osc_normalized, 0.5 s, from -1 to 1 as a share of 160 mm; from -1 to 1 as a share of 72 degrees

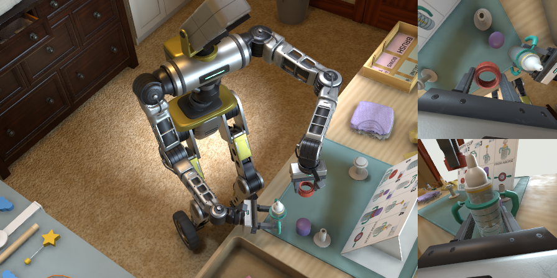R 511 -8 799, 50 85 -16, 86 -51 1, 55. L 519 102 905, -1 0 -100, -42 -91 0, 54. Base. Camera 1301 -578 2360, -60 27 -75, 49 87 -8

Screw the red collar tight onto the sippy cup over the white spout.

[0.000, 0.000, 0.000, 0.000, 0.000, 0.000, 0.18, -0.039, -0.590, 0.122, 0.001, -0.001, -0.108, 0.13, 0.000, 0.000, 0.000]
